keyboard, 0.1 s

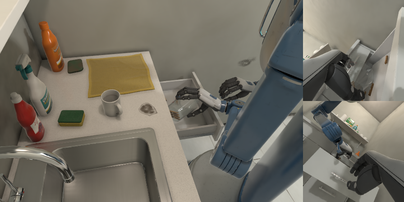R 484 901 929, -79 60 -15, -59 -80 -11, 30, tips 21 41 177, 30 92 178, 6 92 178, -18 93 173, -39 95 156. L 211 848 808, -79 61 4, 49 68 -54, 107, tips 22 -4 177, 29 -132 178, 5 -131 178, -18 -127 172, -39 -127 155. Camera 989, 2 71 70, 100 -3 0

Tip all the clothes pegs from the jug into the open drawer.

L> d4 r2 s4 k3 j3 x15
